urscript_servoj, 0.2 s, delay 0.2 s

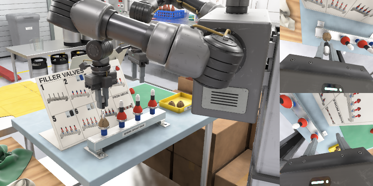R joints 115 30 -115 123 -68 11 132, 447 -212 209, 0 0 -100, 75 -66 0, 62. L joints 108 8 -109 104 -70 13 159, 481 61 187, 0 0 -100, -44 -90 0, 17. Torso joints 807. Base. Camera -2 928 615, 34 -87 -36, -93 -36 0
servoj([2.0101, 0.5317, -2.0097, 2.1531, -1.1954, 0.1985, 2.2985]) # right
rq_move(111) # right
servoj([1.8787, 0.1397, -1.9095, 1.8116, -1.2150, 0.2239, 2.7730]) # left
rq_move(216) # left
set_torso([0.807])
set_base([0.000, 0.000, 0.0000])

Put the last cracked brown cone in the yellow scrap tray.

servoj([2.0064, 0.5108, -2.0024, 2.1443, -1.1948, 0.2012, 2.3121]) # right
servoj([1.9458, 0.2997, -1.9059, 1.9622, -1.2320, 0.2431, 2.6474]) # left
rq_move(236) # left
